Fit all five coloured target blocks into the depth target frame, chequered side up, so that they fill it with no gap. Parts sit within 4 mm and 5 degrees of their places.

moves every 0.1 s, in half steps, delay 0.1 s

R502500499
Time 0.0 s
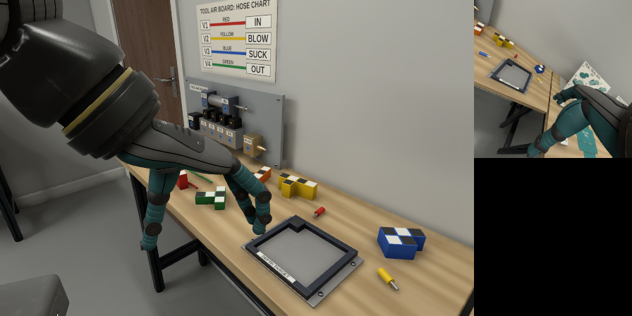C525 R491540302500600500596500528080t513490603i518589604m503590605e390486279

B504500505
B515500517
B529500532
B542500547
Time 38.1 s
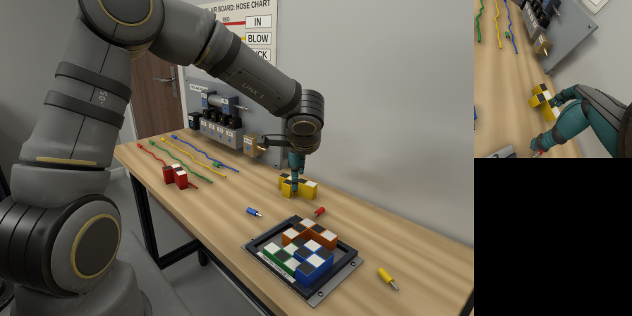C525 R533579402500600500543500590071t512498604i517581606m503582606e463495345

R510516578502554499500
R507526556502538499500
R504530531502522499500
R504526512
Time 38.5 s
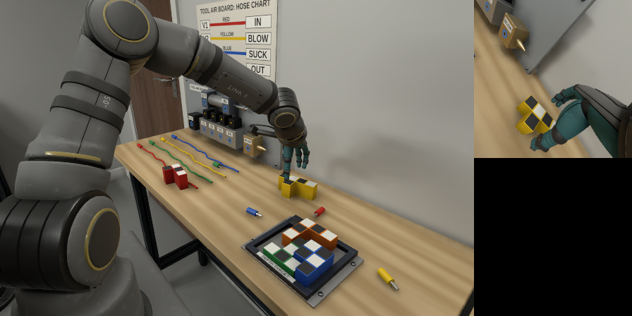C525 R534582411500600500562500579071t512498604i517581606m503582606e459501354

R502516503
hold
hold
hold
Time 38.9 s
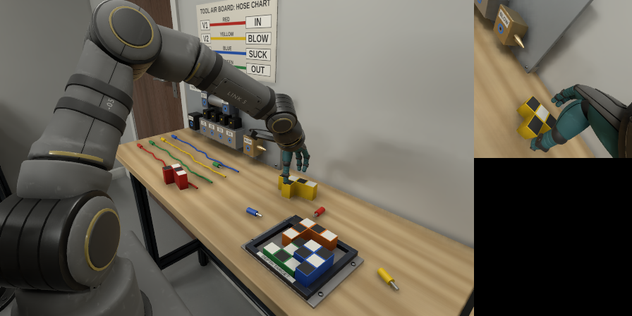C525 R534585411500600501563499578071t512498604i517581606m503582606e460502355

R501508497
R499518496498500501500
R499526496
R499528498
R500524500
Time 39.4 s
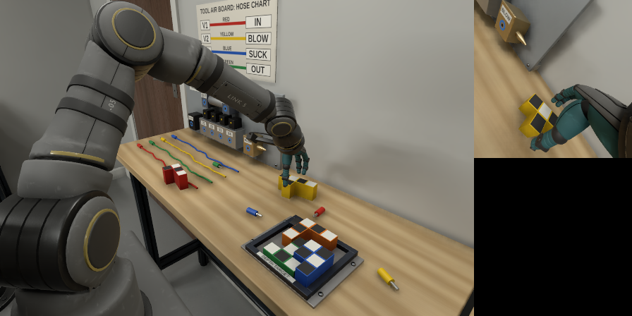C525 R534588411500600500563500578071t512498604i517581606m503582606e461503356

R502518499
R502510499
hold
hold
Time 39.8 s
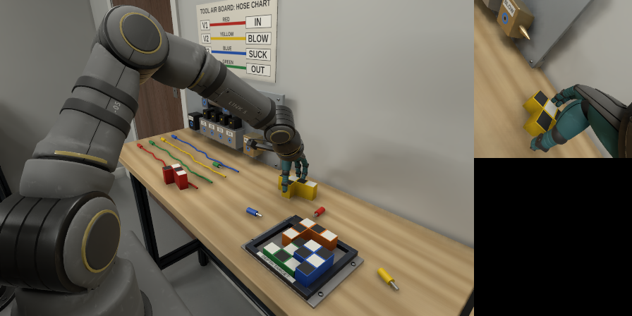C525 R534591411500600500563500578071t512498604i517581606m503582606e462503356

hold
Rt500513500i500492500m500487500
Rt500521500i500486501m500485500
Ri500487501m500485500
Ri500489500m500491500
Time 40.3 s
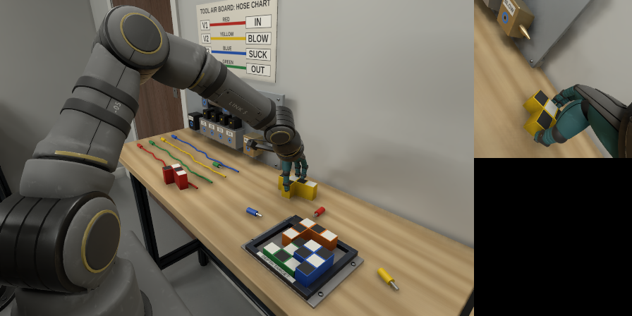C525 R534591411500600500563500578047t512510605i517571606m503570606e462503356

Rt501516499i500491499m500488499
Rt501522497m500486498
Rt500523496m500488498
Rt499523496
Rt498523496
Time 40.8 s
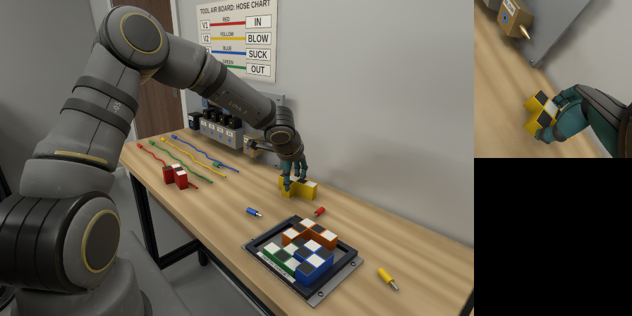C525 R534591411500600500563500578045t512511605i518569606m503569607e462503356

Rt498522496
hold
hold
R502488499
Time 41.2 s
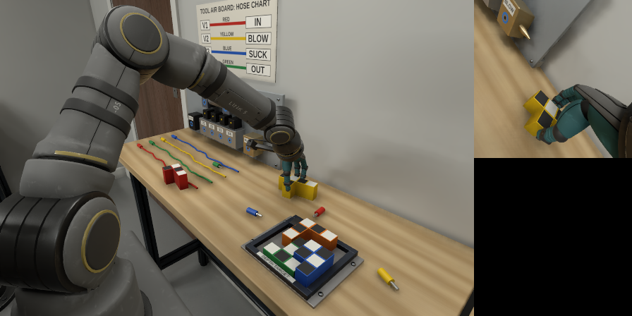C525 R534591411500600500563500578045t510511605i518569606m503569607e462503356

R502472499500498500500
R499446496500488500500
R496426488500476500500e493470468
R488420457500456500500e503454444
